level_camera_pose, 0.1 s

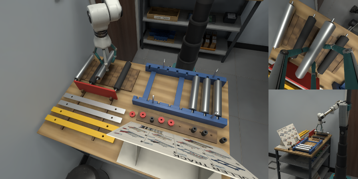R -201 582 585, -11 99 3, 94 12 -33, 57, tips 0 -23 202, 36 21 200, -35 21 200. Base. Camera 683, -6 82 57, 100 7 0
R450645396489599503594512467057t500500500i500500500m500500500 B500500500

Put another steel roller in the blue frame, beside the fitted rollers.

R466642390490599504594511467042t500522494i490482497m509482497
